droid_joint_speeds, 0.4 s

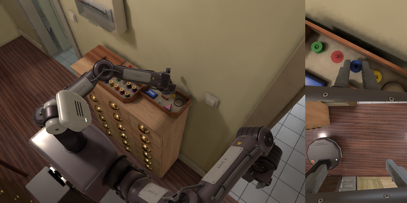R joints 7 140 -15 97 -78 49 91, 348 -529 279, 0 0 -100, 0 -100 0, 110. L joints 105 -7 -128 58 -60 4 -3, 673 16 46, 45 15 -88, 31 -95 -1, 21. Torso joints 883. Base. Camera -11 -400 1087, 44 35 -83, 59 -80 -2

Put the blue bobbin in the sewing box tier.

[0.00, 0.00, 0.00, 0.00, 0.00, 0.00, 0.00, 0.00, -0.07, 0.01, -0.01, 0.01, 0.06, -0.07, 0.02, 0.71, 0.000, 0.000, 0.000, 0.000]
